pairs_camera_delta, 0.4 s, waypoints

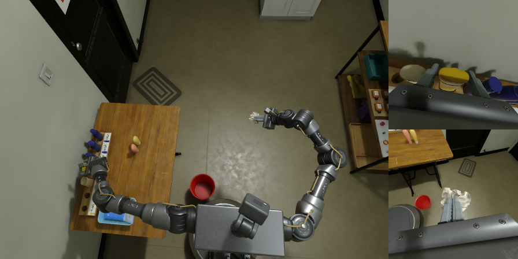R 357 -63 1434, -58 -5 81, 23 -97 11, 2. L -697 242 1585, -76 19 62, 7 -93 37, 69. Base. Camera 2344, -5 -37 -93

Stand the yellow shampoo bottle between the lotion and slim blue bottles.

R: position x=+0 y=+0 z=+0 rotation rx=+0.0 ry=+0.1 rz=+0.4 grip=-1 | L: position x=+17 y=-10 z=-26 rotation rx=+0.3 ry=+0.5 rz=+0.5 | base forward=+0 left=+0 turn_left=+0.0
